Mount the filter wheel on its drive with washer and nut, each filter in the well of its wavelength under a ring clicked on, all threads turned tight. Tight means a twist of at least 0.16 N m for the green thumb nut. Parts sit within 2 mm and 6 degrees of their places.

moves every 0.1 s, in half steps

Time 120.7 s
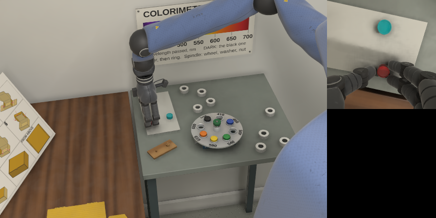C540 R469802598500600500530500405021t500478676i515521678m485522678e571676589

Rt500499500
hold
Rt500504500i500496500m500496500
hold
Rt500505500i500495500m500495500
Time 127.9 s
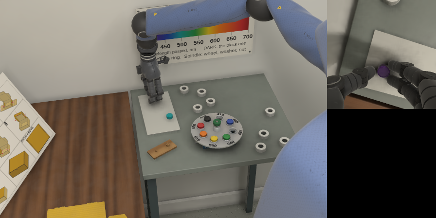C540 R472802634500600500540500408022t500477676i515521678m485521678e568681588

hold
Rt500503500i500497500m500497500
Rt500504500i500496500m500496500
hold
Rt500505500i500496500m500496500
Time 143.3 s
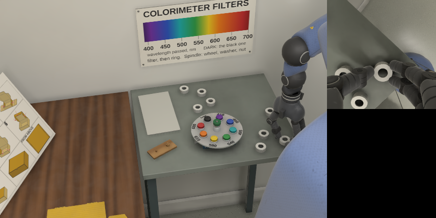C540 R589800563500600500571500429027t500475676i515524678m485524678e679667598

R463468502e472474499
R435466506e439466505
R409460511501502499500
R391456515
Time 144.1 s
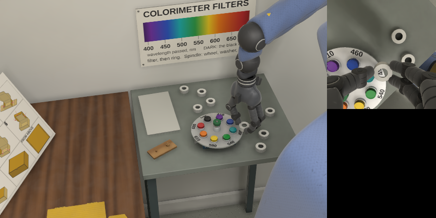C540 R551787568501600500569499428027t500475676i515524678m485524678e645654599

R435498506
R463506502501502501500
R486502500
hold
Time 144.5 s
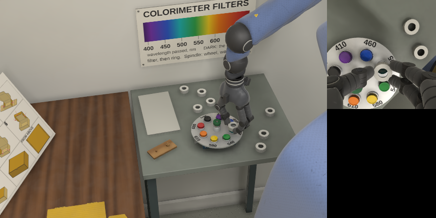C540 R544788569501600500569500427027t500475676i515524678m485524678e636654600

hold
R499502499
R497506500
R497510500
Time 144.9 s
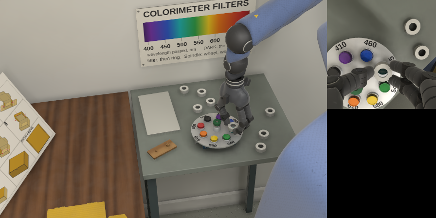C540 R544789570500600500569500427027t500475676i515524678m485524678e636655600

R499510499
R500508497
R500506497
R500504497
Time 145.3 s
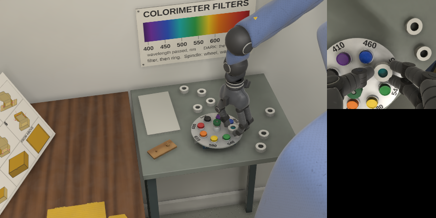C540 R544791570500600500569500427027t500475676i515524678m485524678e636657601

hold
hold
hold
R497498497500498500500t500504499i500496499m500496499
Rt500500499i500499500m500499500
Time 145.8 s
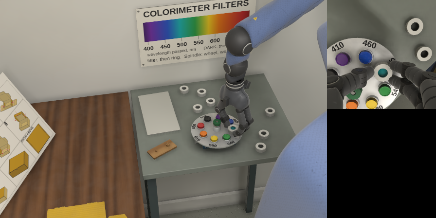C540 R544791570500600500569500428027t500475676i515524678m485525678e636657601

Rt500499500i500502500m500501500
R499494499500502500500t500498500i500503500m500503500
R500480497
R503464497500500500500e517478492
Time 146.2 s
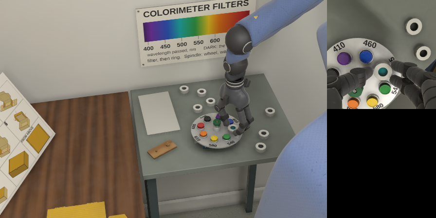C540 R544789570500600500569500427032t500473676i515527678m485527678e636656601

R521464499500492500500t500499500e536478491
R547478503500484500500t500498500e557488493
R576504508500474500500e581508498
R594526510500468500500e593522500
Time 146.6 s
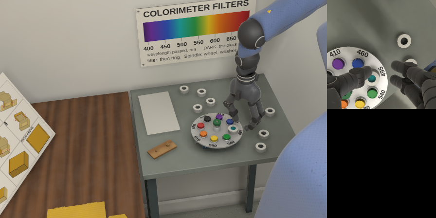C540 R556787571500600500578500438034t500471676i515527678m485528678e647653599

R596542509500466500500i500501500
R582544508500470500500
R559538505501478499500
R537528501501486499500
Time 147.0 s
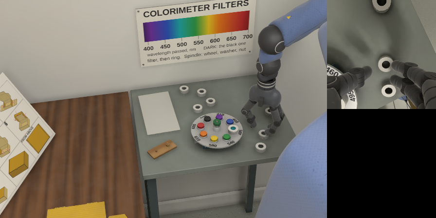C540 R571796573499600500589501454035t500471676i515528678m485528678e663660599

R516514499
hold
hold
hold
R499510499
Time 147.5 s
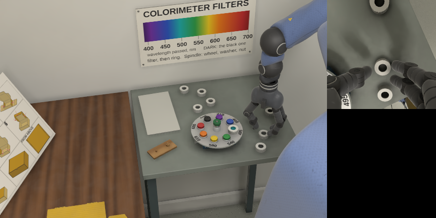C540 R573797574500600500589500455035t500471676i515528678m485528678e665662599

R499522499e494514505
R500528497
R500524497
hold
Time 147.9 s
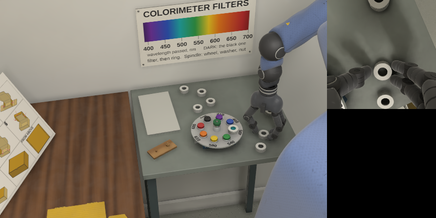C540 R573802574500600500589500455035t500471676i515528678m485528678e664665601

R499502496
hold
hold
R499498499t500503500i500496500m500496500
Rt500504500
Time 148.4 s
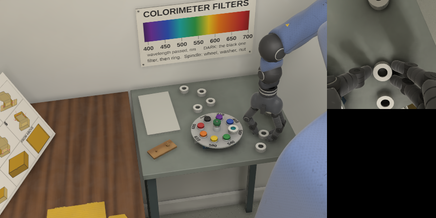C540 R573803573500600500589500455034t500471676i515527678m485527678e663665601

Rt500504500i500496500m500495500
Rt500499500i500496500m500495500
Rt500502500i500499500m500499500
Rt500506498i500497499m500497499
Rt500511497i500495498m500495498
Ri500494498m500494498
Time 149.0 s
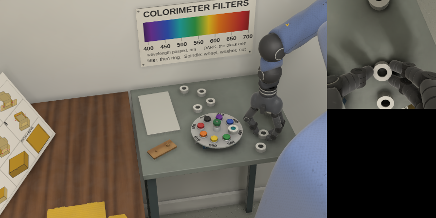C540 R572803574500600500589500455027t500474676i515524678m485524678e663665601

R500496497i500493498m500493498
R500484497t500509497
R496470498500498500500
R479460501500492500500m500493498
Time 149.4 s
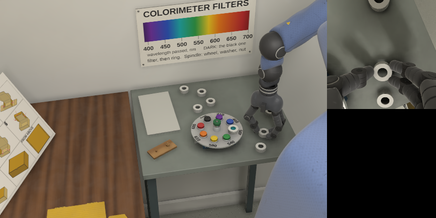C540 R572800574500600500590500455027t500475676i515524678m485524678e664663600

R459454506500482500500
R432444512500472497500e446460496
R410438518501462499500e428452494
R399450521500458500500e418462495
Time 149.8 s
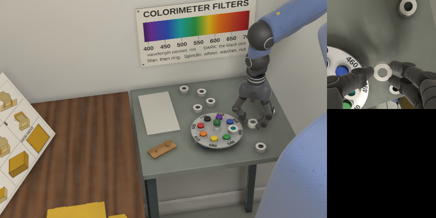C540 R560790576500600500596500473027t500475676i515524678m485524678e653655599

R399470521500458500500e418478500
R422492516500466500500e433496502
R449506510501478501500
R477508502501490501500
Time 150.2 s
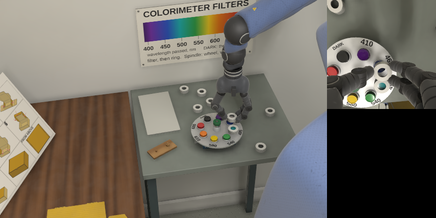C540 R543787580501600500600499497027t500475676i515524678m485524678e638652599

hold
hold
hold
R500502497
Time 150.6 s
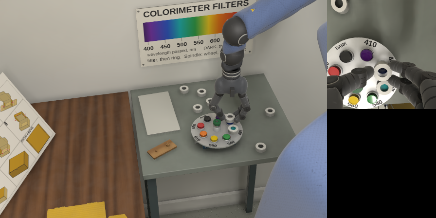C540 R542787580500600500600500499027t500475676i515524678m485524678e637652599

R500506497
R500510497
R500510497
R500508497
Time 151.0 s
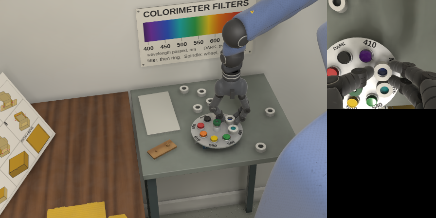C540 R542790580500600500600500498027t500475676i515524678m485524678e637654600

R500506497
R500504497
hold
hold
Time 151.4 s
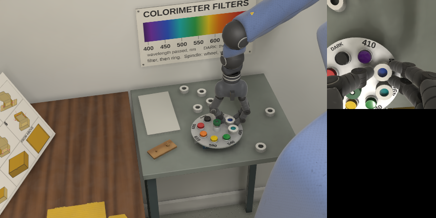C540 R543791580500600500600500498027t500475676i515524678m485524678e637655600

hold
R499498499500498500500t500504499i500496499m500496499
Rt500501500i500499500m500500501
Rt500499500i500502500m500502500
R499494496t500498500i500503500m500503500
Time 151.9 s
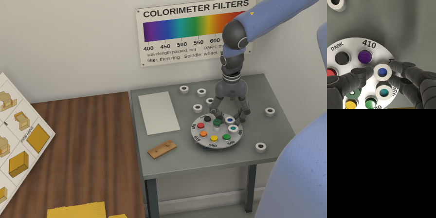C540 R543791580500600500600500499029t500473677i515525678m485525678e637655600

R499480496
R499464501
R492462521500498500500t500499500i500501500m500501500
R484474545500494500500t500499500e502488496
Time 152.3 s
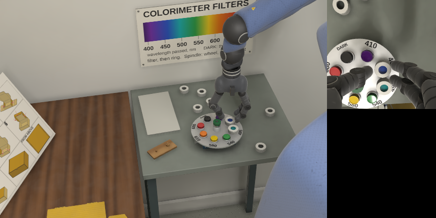C540 R542786582500600500600500500033t500472677i515527678m485527678e639652599

R474496577500490500500m500501500e487502501
R466512601500486500500t500499500e479514506
R464524611500484500500e469526510
R464530611503484500500e463528510
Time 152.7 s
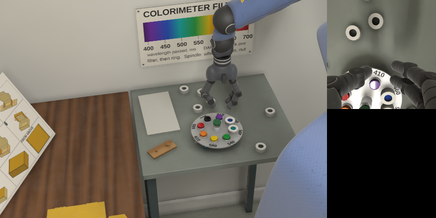C540 R536788601500600499600500509035t500471677i515528678m485528678e634653599

R467532602503486500500e460532510
R470534591501486501500e460532510
R479530569501490501500
R486524543503494500500
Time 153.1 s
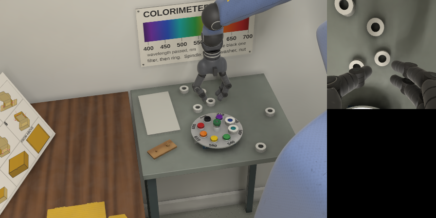C540 R530795621500600499598500518035t500471677i515528678m485528678e626659601

R492514518
R496502504
hold
R499496496501500501500
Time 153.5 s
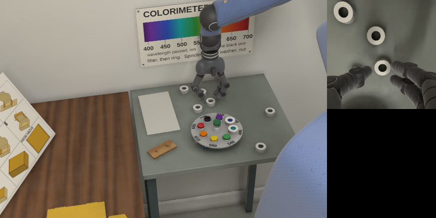C540 R529797623501600500598500519035t500471677i515528678m485528678e624660601

R499500496
R500510497
R500522497
R499526499e497528508
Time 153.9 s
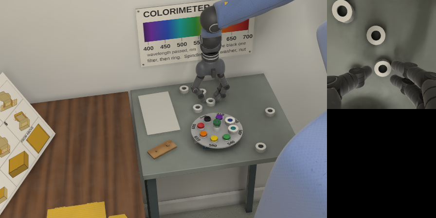C540 R529799623500600500598500519035t500471677i515528678m485528678e624662602

R497522497e500536511
R500512497
hold
R500498497
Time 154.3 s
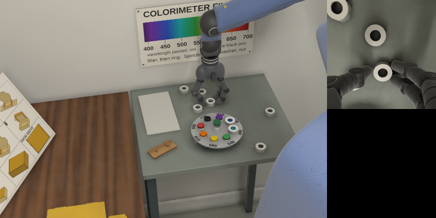C540 R529803623500600500598500519035t500471677i515528678m485528678e625666603

hold
Rt500504500i500496500m500495500
Rt500505500i500495500
Rt500505500i500495500m500494500
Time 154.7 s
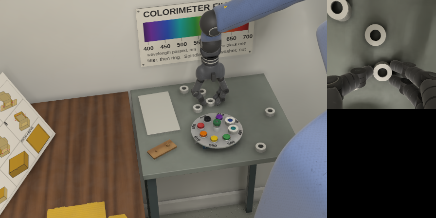C540 R529803623500600500598500519029t500473677i515525678m485525679e625666603

Rt500501500i500499500m500499500
Rt500504499i500498499m500497499
Rt500508497i500495498m500494498
R500496497t500511496i500493497m500492497
R500484497i500493498
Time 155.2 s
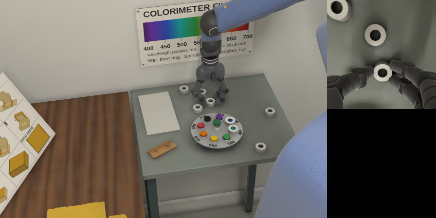C540 R529803623500600500598500519027t500475676i515524677m485524678e625666603

R499470493500498500500i500493498m500491497
R502462470500488500500
R506460442500476500500
R510454411500462500500
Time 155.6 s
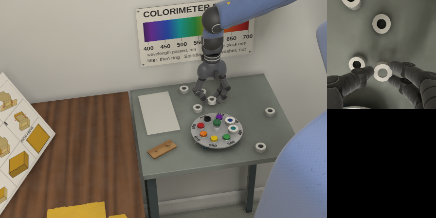C540 R530796616500600500595500531026t500475676i515524678m485524678e627661602

R513450389500452500500
R514450377501448499500e512448481
R512458384500450497500e505454482
R510480408499460499500e498474489
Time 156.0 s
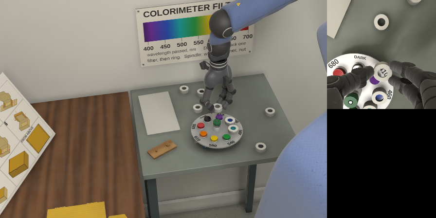C540 R533786592500600501578499562026t500475676i515524678m485524678e630650598

R506500437496472498500
R502506468
R500502489499496499500
hold
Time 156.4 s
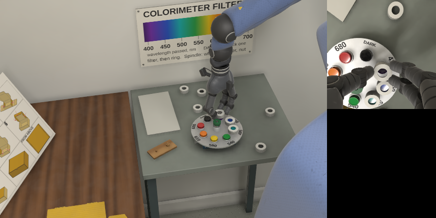C540 R534788587500600500573500569026t500475676i515524678m485524678e629649597

hold
hold
hold
R499502499
R499506499
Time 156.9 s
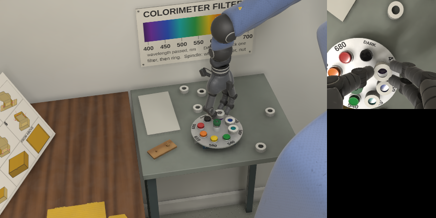C540 R534788587500600500573500569026t500475676i515524678m485524678e629649597

R497508497
R499508496
R500508497
R500508497
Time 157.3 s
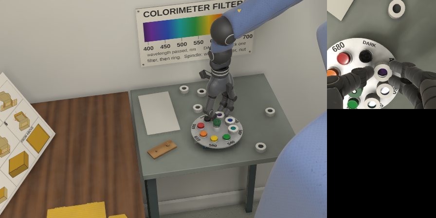C540 R534790587500600500573500569026t500475676i515524678m485524678e628651598

hold
hold
hold
R500498497500498500500t500507498i500495499m500494498
Rt500502500i500498500m500498500
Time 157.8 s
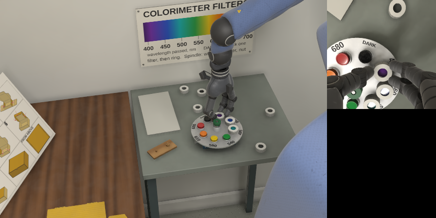C540 R534791587500600500572500569027t500475676i515524678m485524678e628651598

Rt500499500i500501500m500501500
R499496499500502500500t500498500i500502500m500502500
R499480499t500498500i500503500m500503500
R504464499500502500500
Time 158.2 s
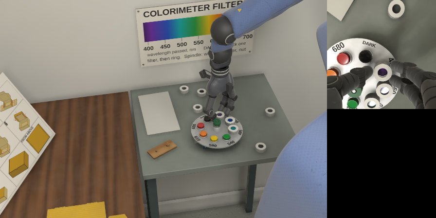C540 R534789587500600500573500569032t500472677i515526678m485527678e629651598

R528464507501510501500
R559476516500520500500t500499500e567492498
R593494528500532500500e596506500
R613510536500540500500t500499500i500501500e615522502
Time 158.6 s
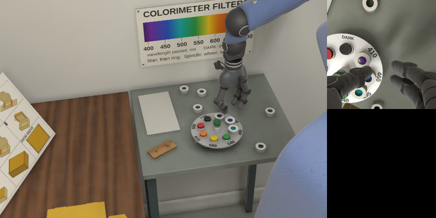C540 R548785591500600500583500555034t500471677i515527678m485528678e642648597

R626524541500542500500e627532501
R626528541500542500500e625536495
R621532538500542497500e618542494
R606534534500538497500e602544492
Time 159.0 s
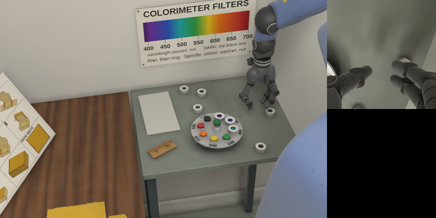C540 R574792600499600500596501527035t500471677i515528678m485528678e668655596

R580532524501528499500e584552496
R552526514501518499500e561558500
R525514506e531542504
hold
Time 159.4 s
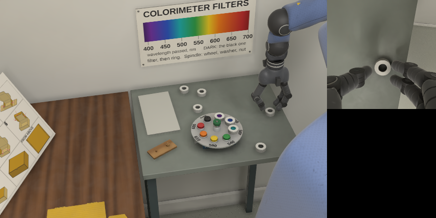C540 R584797604500600500599500516035t500471677i515528678m485528678e682665596

hold
hold
hold
R500498497
R500504497
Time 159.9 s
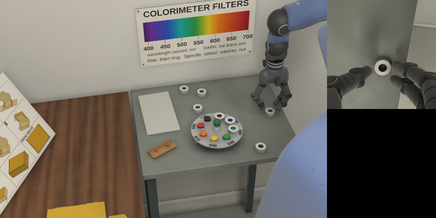C540 R584797604500600500599500517035t500471677i515528678m485528678e682665596

R499516496
R499524496
R499526499e503532509
R499518499e507532507
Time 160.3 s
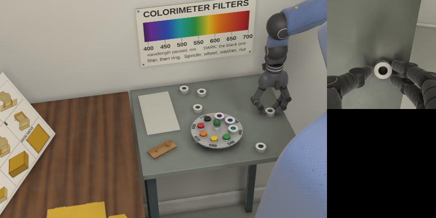C540 R584802604500600500599500517035t500471677i515528678m485528678e681668597

R500508497
hold
hold
Rt500504500i500496500m500496500
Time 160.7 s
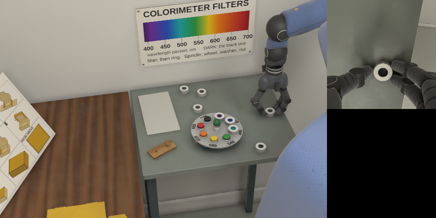C540 R584803604500600500599500517034t500471677i515528678m485528678e681670598

Rt500505500i500495500m500495500
Rt500505500i500495500m500495500
R500498497500502500500t500501500i500499500m500499500
Rt500504498i500497499m500497499
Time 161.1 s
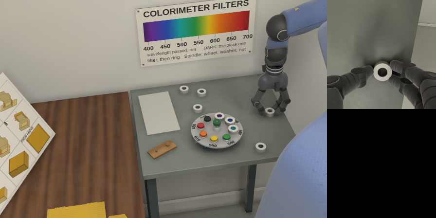C540 R584803604500600500599500516029t500473677i515525678m485525679e682670598

Rt500508497i500495498m500495498
R499496499t500511496i500492497m500492497
R497484497t500510497
R495472494m500493498
